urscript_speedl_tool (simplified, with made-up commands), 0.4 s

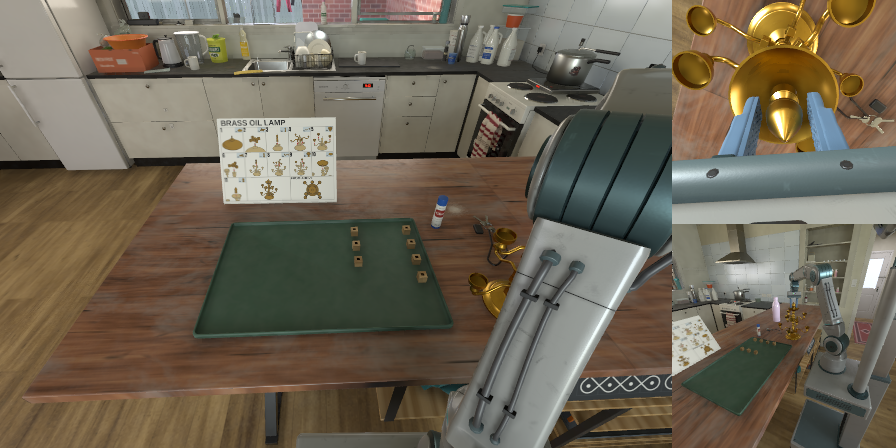R 459 359 445, 0 100 1, -57 -1 82, 39. Base. Camera 1543, 0 65 76, 100 0 0

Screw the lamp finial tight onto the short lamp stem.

speedl(in_tool([0.000, 0.000, 0.000, 0.01, 0.00, -0.04]), a=5)
rq_move(201)
set_base([0.000, 0.000, 0.000])
